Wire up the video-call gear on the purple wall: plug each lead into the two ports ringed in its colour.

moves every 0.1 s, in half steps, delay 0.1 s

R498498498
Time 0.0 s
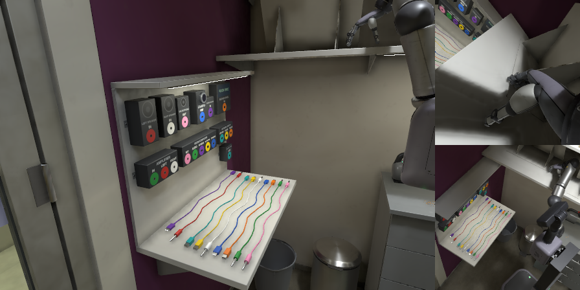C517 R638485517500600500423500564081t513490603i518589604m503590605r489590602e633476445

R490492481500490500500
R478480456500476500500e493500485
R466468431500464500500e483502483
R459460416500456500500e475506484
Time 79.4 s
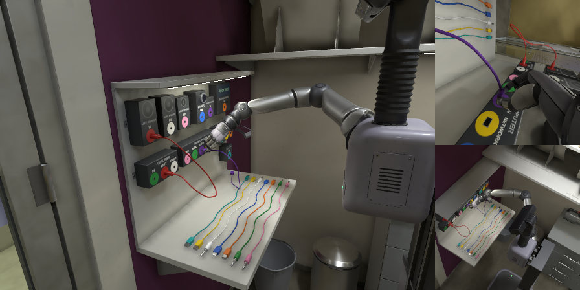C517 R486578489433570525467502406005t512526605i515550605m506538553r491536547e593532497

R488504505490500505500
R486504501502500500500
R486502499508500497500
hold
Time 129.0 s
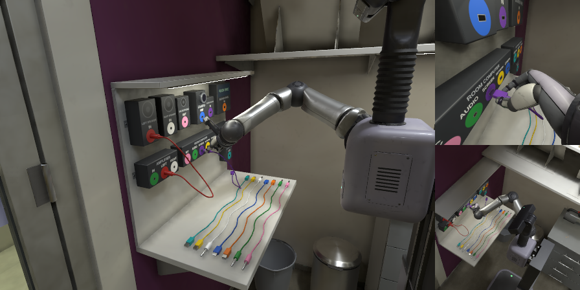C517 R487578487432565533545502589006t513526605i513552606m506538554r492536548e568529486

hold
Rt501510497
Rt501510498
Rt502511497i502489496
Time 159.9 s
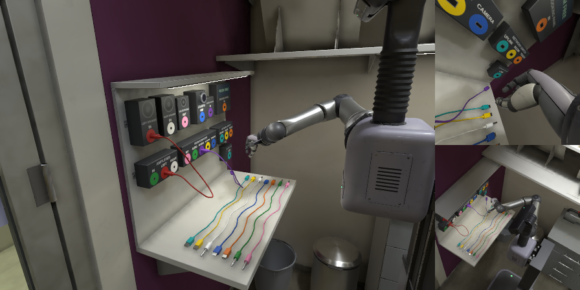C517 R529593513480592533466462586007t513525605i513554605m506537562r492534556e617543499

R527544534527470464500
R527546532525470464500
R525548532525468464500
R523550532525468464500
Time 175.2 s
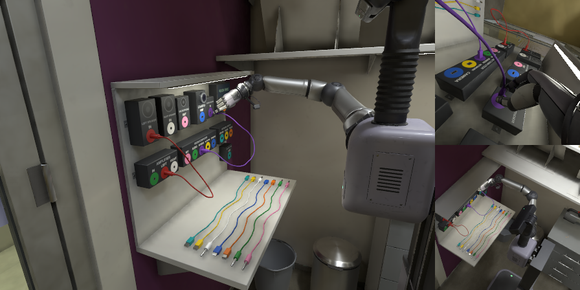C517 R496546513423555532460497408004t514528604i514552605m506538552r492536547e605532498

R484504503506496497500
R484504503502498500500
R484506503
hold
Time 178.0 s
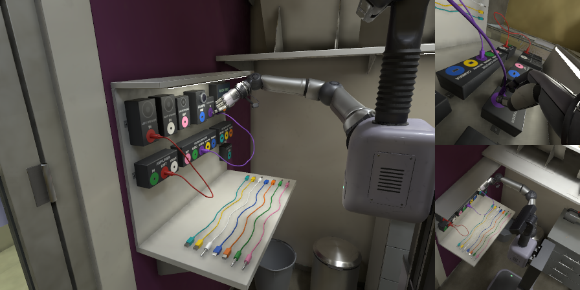C517 R495546513422555531463501407004t514529604i514552605m506538552r492536547e603531497

R476506502504498498500
R476506504500498500500
R476506504t505540475i508463476
hold
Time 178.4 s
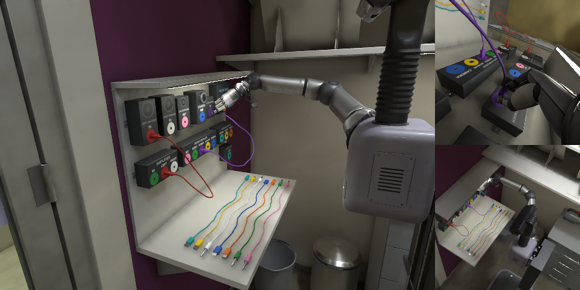C517 R494546513422555531464502407004t514528604i514552605m506538552r492536547e602530497

hold
R480506500
hold
hold
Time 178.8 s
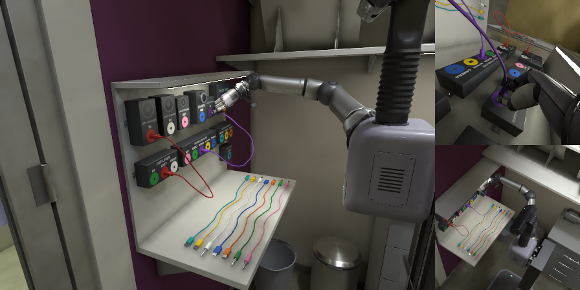C517 R494546513422555531464502407004t515528604i513552605m506538552r492536547e601531497

R492504499
R500500496t502532483i506470484
R502500496t500512496i502489496
Rt500499500i500501500
Rt500498500i500502500
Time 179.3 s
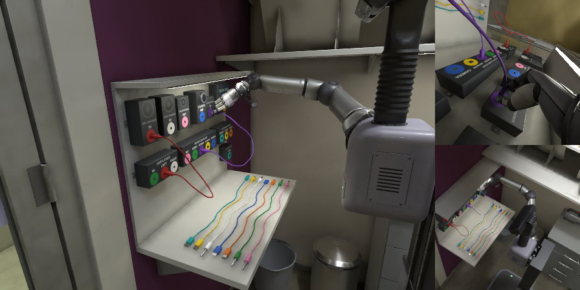C517 R494546513422555531464502407005t515528604i513552605m506538552r492536547e602531497

Rt501498500i500503500
Rt501497500i500504500
Rt499492499i499507500m500499504r500499504
Rt498493500i500505501m500498506
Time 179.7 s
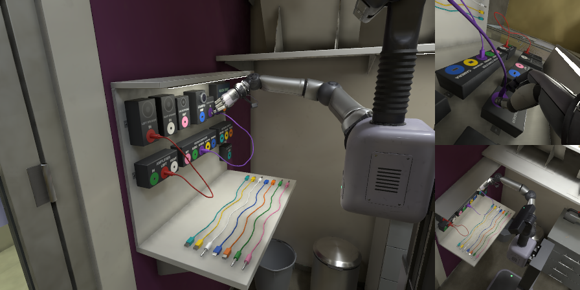C517 R494546513422555531464502407010t515524605i513555605m506538552r492536547e603531497

Rt498496500i500502500m499499507r500499504
Rm499500505r500499505
R504498496i500499500m500500504
R519492490m500500502
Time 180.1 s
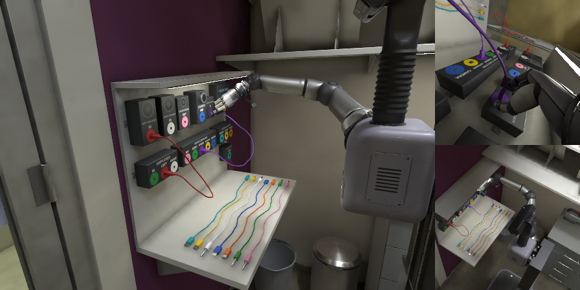C517 R494546513422555530464502407017t513518605i513560605m505536559r492534552e603531497

R538486481m500500502r500500502
R555480473
R559478471
R546484476
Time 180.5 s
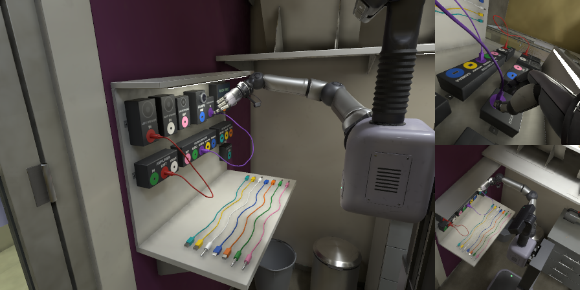C517 R498545512422555531464502407017t513518605i513560605m505536562r492534555e608532497

hold
hold
hold
hold
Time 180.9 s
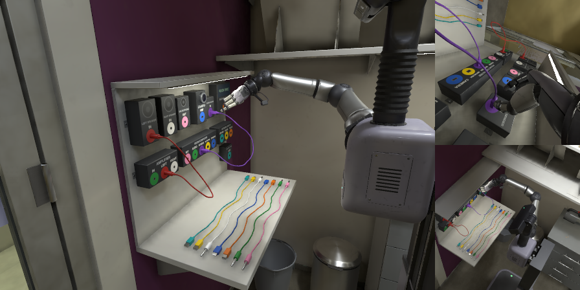C517 R504543509422555531464502407017t513518605i513560605m505536562r492534556e613533497

hold
R488508503498504502500t500502500i500498500
R473516508496510502500t500507499i501493499m500500499r500500499
R465522509494512501500t500505500i500495500m500501500r499500500
R467518507496510502500t499504500i499495500
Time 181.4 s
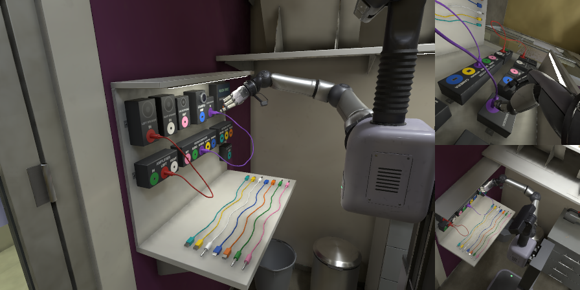C517 R503544510422555531463501407014t513520604i513558605m505536562r492534556e613533498

R478512504t499503500i499497500m500500501
Rt499503500i500495500
R494500501500502500500t500504500i501495500r501500500
R494500501t500504500i500495500
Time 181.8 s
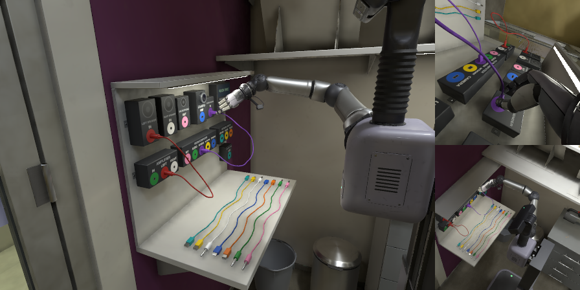C517 R499546511424555533459499409007t512525604i513552605m505536562r491534556e610532498

R482502502t500504500i500495500
R472506502t500504500i501495500
R470506503t500505500i500501500
Ri500502500
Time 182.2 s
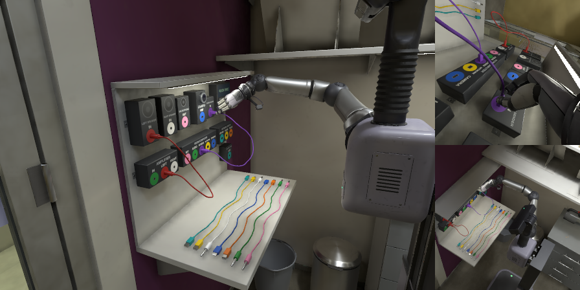C517 R498546511424555534459499409001t513528605i514546606m505536563r492534556e608532497

Rt498507499
Rt498507499
Rt498506498i500497499
Rt498512496i501491497m500500498r500500498
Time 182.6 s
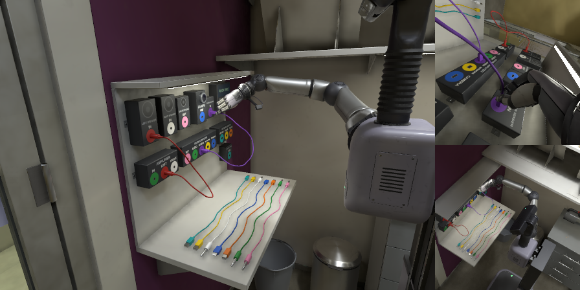C517 R498546511424555534459498409000t516530605i514546605m505536563r492534556e607531497

Rt499519493i502485494m500500497
Rt499520492i502485493r500500497
R477506506m500500497
R490504501i502485493m500500497r500500498
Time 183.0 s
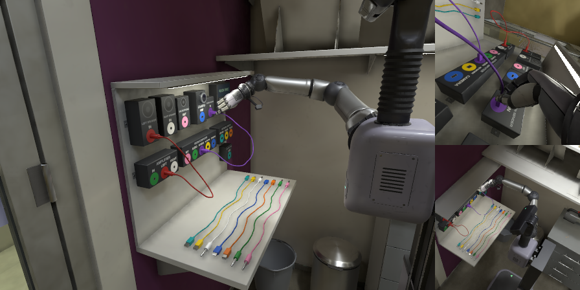C517 R497546511424555534458498409000t518530605i518545605m505536559r492534553e606531497

R502504496r500500498
R504502494t496514495i498489495m500499500r500500499
R502498496t498502498i500501499m500500502r500500502
Rt497494499i499509500r500500504
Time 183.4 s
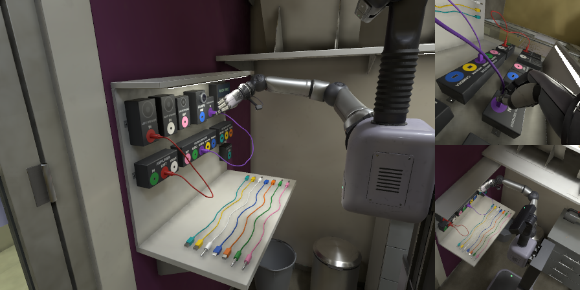C517 R498547511424555534458499409000t515530605i514546605m505536558r492534551e608532497

Rt497493499i498510500m500500502
Rt497492500m500500502
Ri499504501m500500502
Rt498496500m500500502
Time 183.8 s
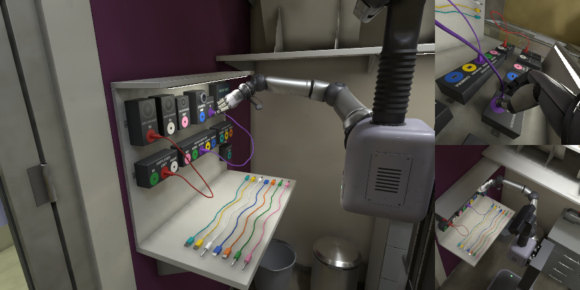C517 R498546510424555534459499409010t513523604i513555605m505536561r492534555e609532497

R504498496t500500501
R523490484496500500500i500499500
R547482466490500499500t501502500
R569476444480502494500
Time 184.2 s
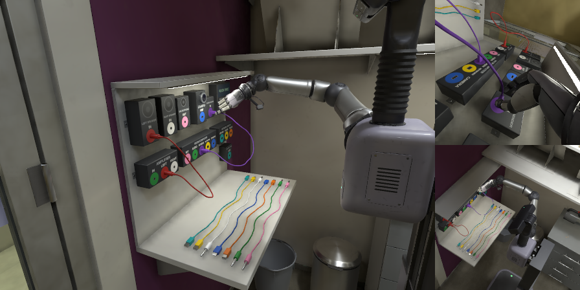C517 R499546510424556533458498409011t512522605i512556606m505536562r492534555e610532497

R579476422469504491500t500503499i500497499
R566488405461506489500t500502500i500498500
R545502393455506486500i500499500
R513520395451506484500
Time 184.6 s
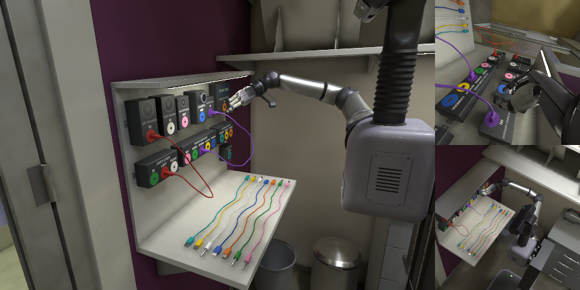C517 R511543499427563526456486411008t513525604i513554605m505536562r492534555e620536497

R490534401449508484500
R473546411449510484500e484500505
R467552421451512484500
R464556431451514484500
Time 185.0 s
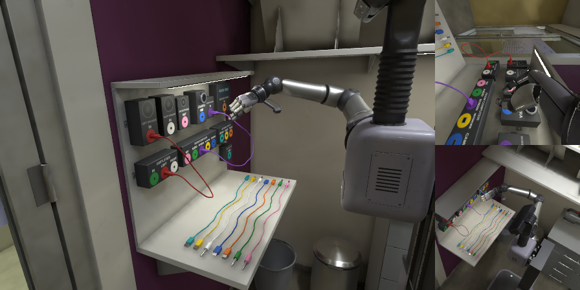C517 R509550482435575509449465421008t513525604i513554606m505536562r492534555e620538497

R465558435453516484500
R471560439453516484500
R475560444453518484500
R480560446453520484500
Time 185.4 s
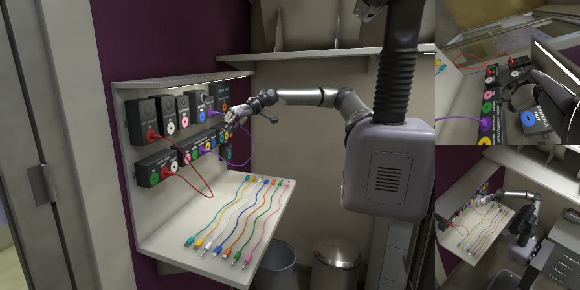C517 R505558473441581497441454434008t513525604i513554606m505536562r492534555e617537498

R484560448455522484500
R488560449455522484500
R492560449455524484500
R494560449455524484500
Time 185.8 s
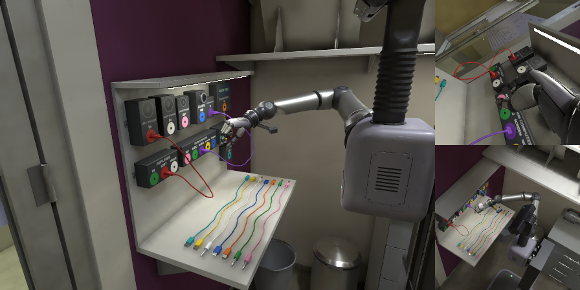C517 R503567465447583483430446454008t513525604i513554606m505536562r492534555e614536498

R496560450457524484500
R498562450457524484500
R500562450457524482500
R500564452458524480500
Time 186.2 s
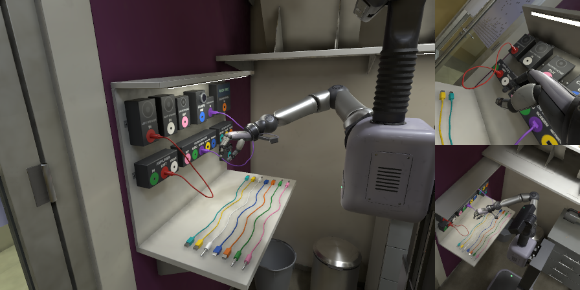C517 R502578457452582469420444479008t513525604i513554606m505536562r492534555e609534498

R500564452458524480500
R500566450460524480500
R498568452460524479500
R496572450460524477500
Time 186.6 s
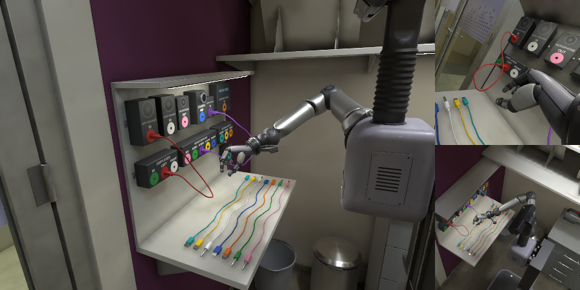C517 R503588449455578457413451502008t513525604i513554606m505536562r492534555e603535499

R494576451460524477500t500497500i500503500
R490580451460524475500
R486582451460524475500
R478586450462524473500
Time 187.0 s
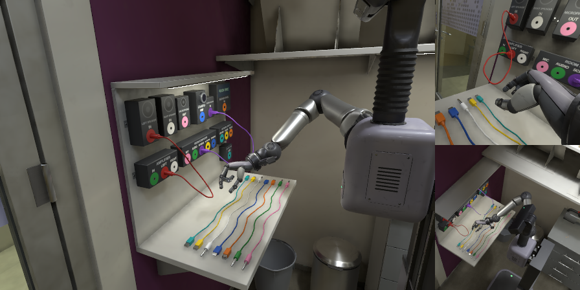C517 R502598442459574447409464519011t512523604i513556606m505536562r492534555e595538499

R472590451462522473500
R464594451464522471500
R460594450466522471500
R458588448470520473500
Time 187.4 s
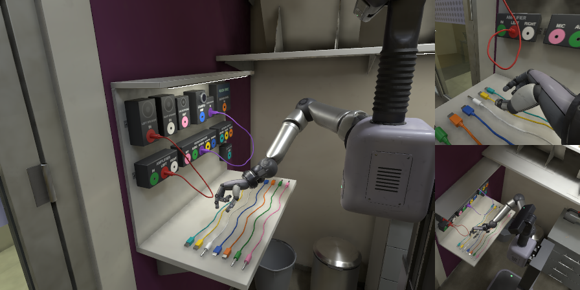C517 R497614434463568437408486537012t512522604i513557606m505536562r492534555e579547496

R460578448476518478500
R471554461483512485500
R484530475
R493512489
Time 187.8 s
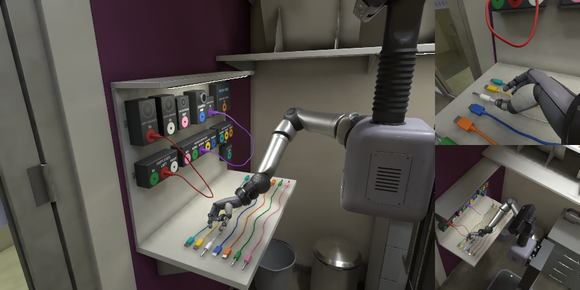C517 R492623428465565432411499545012t512522604i513557606m505536562r492534555e570553492

hold
hold
hold
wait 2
R488506475
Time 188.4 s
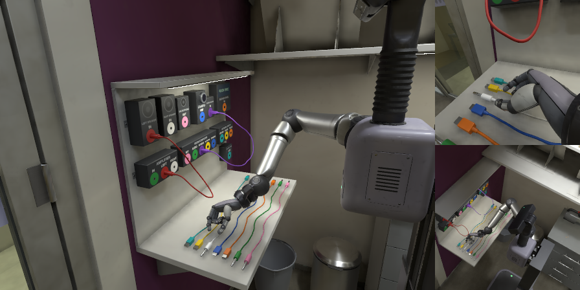C517 R491624427465564432411500546012t512522604i513557606m505536562r492534555e569554491

R478514456500502500500
R473522445
R476528450
R483534462
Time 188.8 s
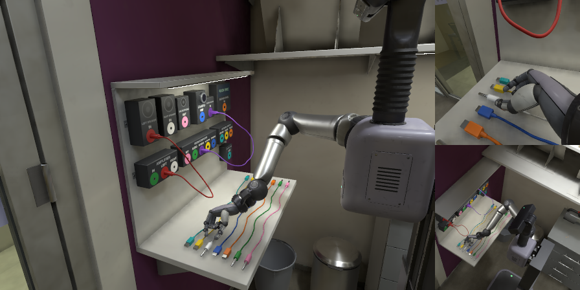C517 R489626422465564432411500546012t512522604i513557606m505536562r492534555e564555488

R490534475
R495526486
hold
hold
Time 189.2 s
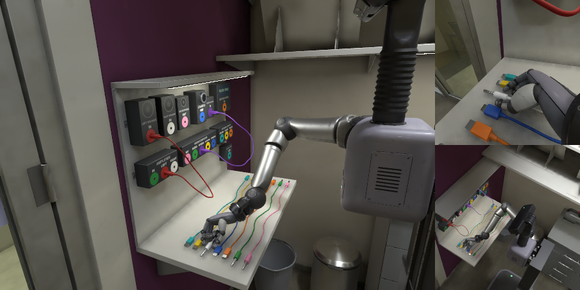C517 R487631418464564432411500546011t513522604i513555605m505536562r492534555e560560485

hold
hold
R500502498t499506500i500495500
hold
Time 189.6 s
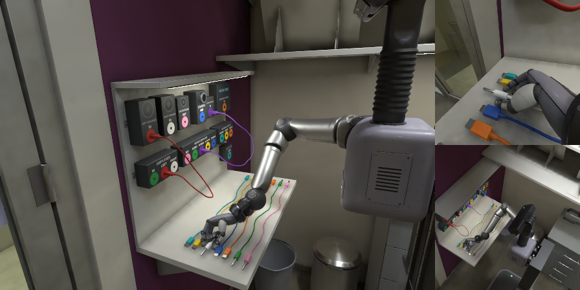C517 R487631418464564432411500546011t513523605i513556606m505536562r492534555e560560484

Ri500494500
Rt499505500i500494500
Rt499505500i501494500
Rt499502499i500496499
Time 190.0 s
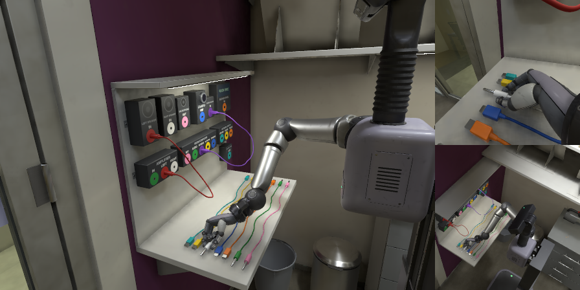C517 R487631418464564432411500546004t513527605i513552606m505536562r492534555e560560484

Rt500508498i502490497m500500499
Rt500513496i502485495m500500497r500500497
R500498498t500515496i502485495
R500490498m500500497e504494504
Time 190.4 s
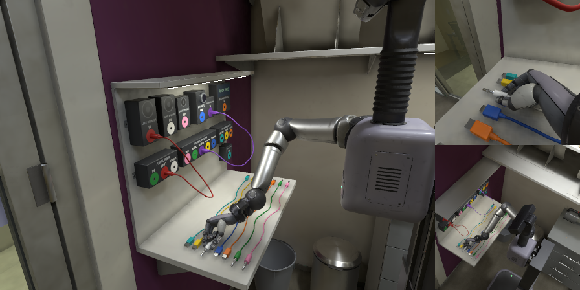C517 R487631418464564432411500546002t514528605i513549606m505536560r492534554e560560484

R500478498m500500497r500500498e504488504
R500462498t500512496i502487496r500500498
R500460498t500509497i501491497m500500497r500500498
R500470498t500508498i501492498r500500498
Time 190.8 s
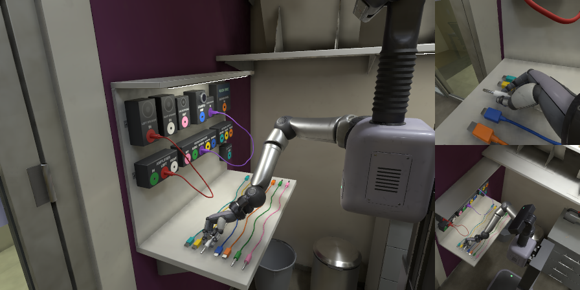C517 R487628418465564432411500546002t513528605i513550606m505536557r492534551e560559485

Rm500501498r499501499
Rm500501500
hold
hold
R504480502498508500500t501509497i502490496
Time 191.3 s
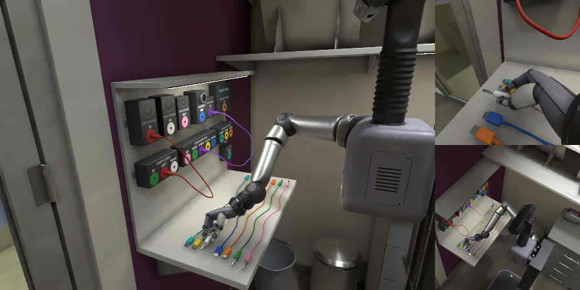C517 R487626418465564432411500546003t512528605i513550607m505537556r491535550e560556485

R505460506492518497500i502489496
R505444510488528495500t501510497m500500499r500500499
R505438512483536492500
R503440514481542490500r500501499
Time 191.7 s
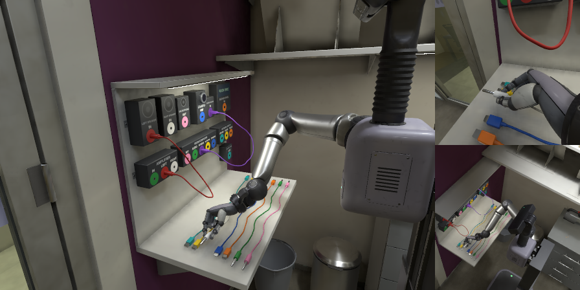C517 R487621419461563433415502552003t512528605i513549606m505538556r491535549e561553486

R503442516479546488500
R502444518479548488500
R502448520481548488500
R502450522481548488500
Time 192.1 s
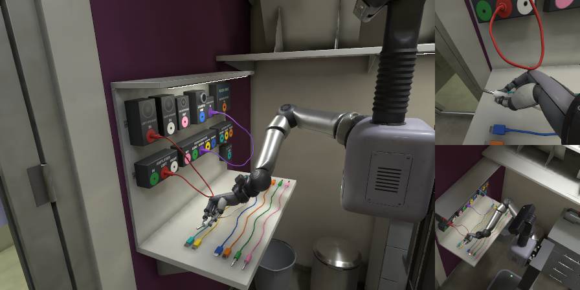C517 R487612422449558437429513569003t512528605i513549606m506538555r491536548e562548487

R504454522481548486500
R504456524481548486500
R506458527483548485500
R506458527483548485500e500480496
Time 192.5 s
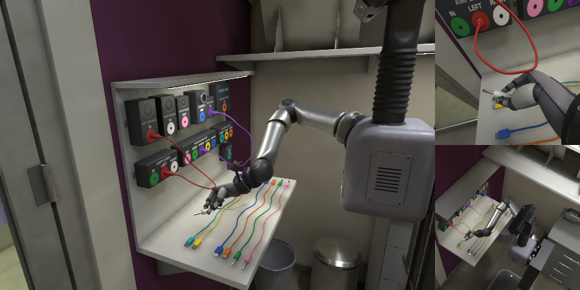C517 R487605426438556445450525583003t512528605i513549606m506538555r491536548e562543486

R508460527485550485500
R508460527485550487500
R508458527485550489500
R506456527485550491500
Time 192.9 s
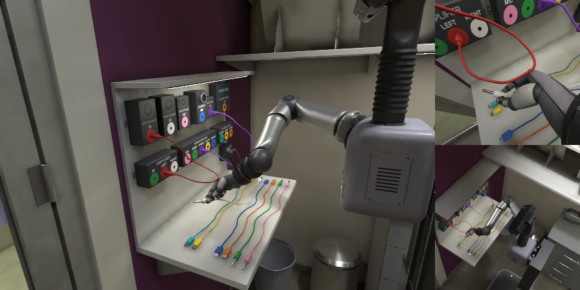C517 R487599431429557458475536590003t512528605i513549606m506538555r491536548e562540485

R504454524485550491500
R500452522485552493500
R496450518486552495500
R491446511486552497500
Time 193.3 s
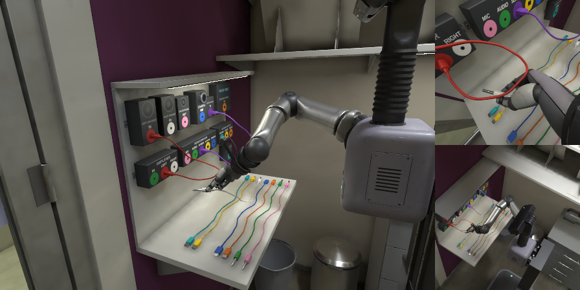C517 R488591436422558475505545589003t512528605i513549606m506538555r491536548e561536483

R483444509486552499500
R473446506484550501500
R463450509484548503500
R453462512486542503500
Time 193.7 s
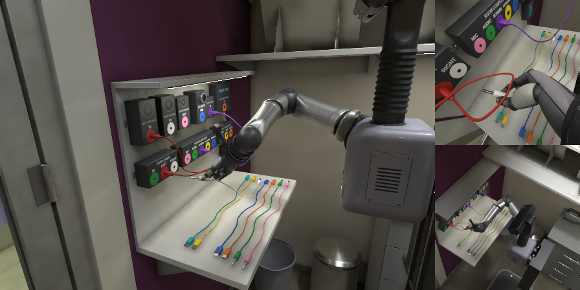C517 R486584439419557490526551582003t512528605i513549606m506538555r491536548e558534480

R450472516490536503500e472506474
R461484513494524503500e479510482
Re489508491
R490496503
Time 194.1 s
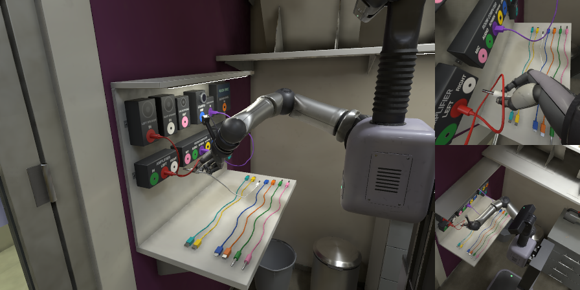C517 R479579441417556503541556572003t512528605i513549606m506538555r491536548e554534475

hold
R500498498500500500500
hold
hold
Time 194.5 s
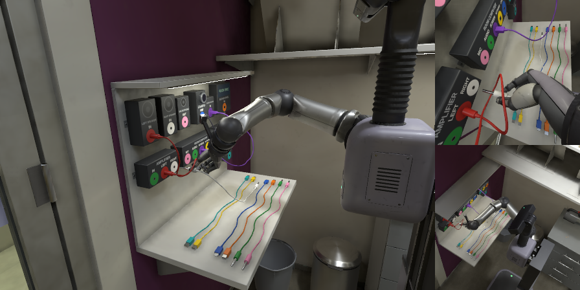C517 R477579442417555505542557571003t512528605i513549606m506538555r491536548e553534475

R490496505498502498500
R479494510
R471496514
R473498512
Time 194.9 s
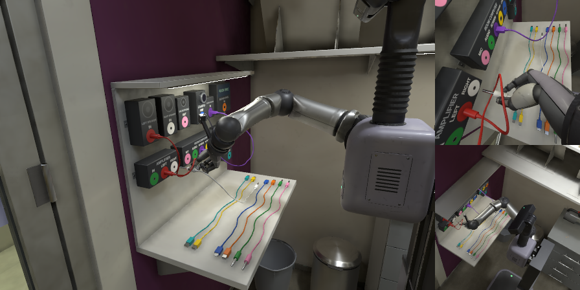C517 R476578443417556505543557570003t512528605i513549606m506538555r491536548e553534475

R477502510
R483502507
R490504505
R492502503
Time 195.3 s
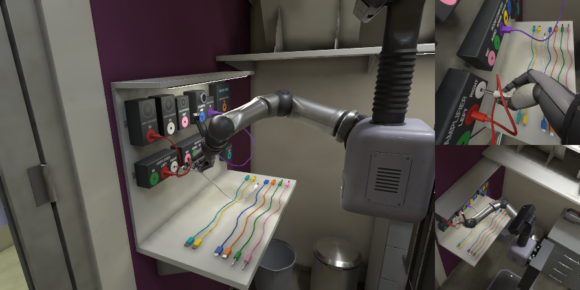C517 R472579445418556505543557570003t512528605i513549606m506538555r491536548e552534474

R492500501
R492498501
hold
hold
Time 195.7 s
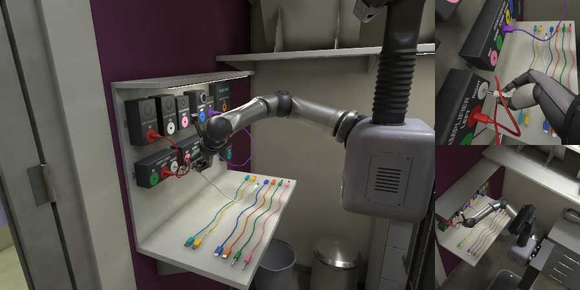C517 R471579445418556505543557570003t512528605i513549606m506538555r491536548e551535473

hold
hold
R494498501t501514495i502486495m500500499
R486500505t502519493i503482493r500500499
R477500508m500500498
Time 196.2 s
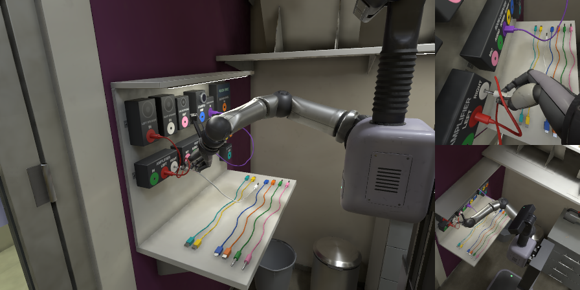C517 R470579446418556505543557570003t512528605i513549606m506538555r491536548e551535473

R475500508i503481492
R473498510t503520493i504479492
R469500511t503523491i502476489
R469498509t504526489i498475487
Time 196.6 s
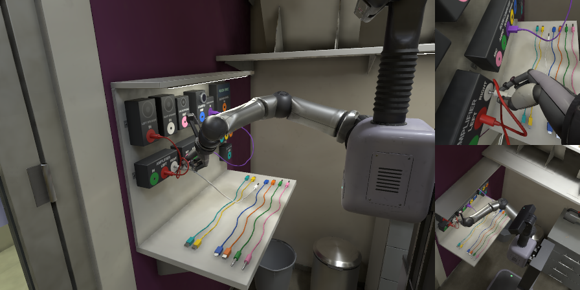C517 R467579447418557505543557570001t511529605i520548606m506538553r491536548e550535472

R467502509t507529486i504471484
R469504507t508532484i506468482
Rt510535482i507466479
Rt510534482r500500499
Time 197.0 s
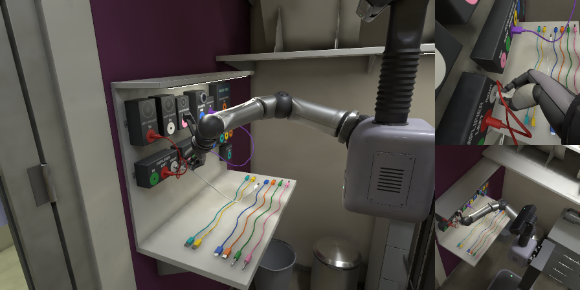C517 R465578448418557505544557570001t507530604i514548606m506538553r491536547e549536471

hold
hold
R492504497t510533483i507467480
R500504496t510531485i507469483
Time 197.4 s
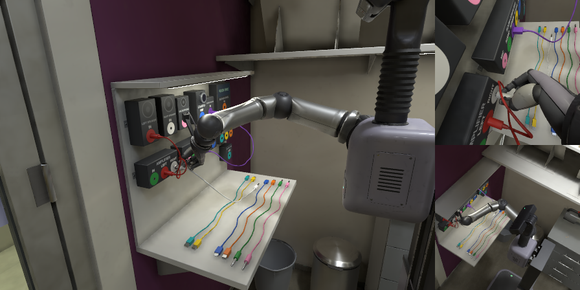C517 R464578449418557505544557570000t507530604i513548606m506538553r491536547e549536470

R500504496t508523490i504477488m500500502r500500502
R500504496t506507497i501493496m500500504r500499504
Rt505496500i499505499m500499508r501497506
Rt505495500i498507500r501498506
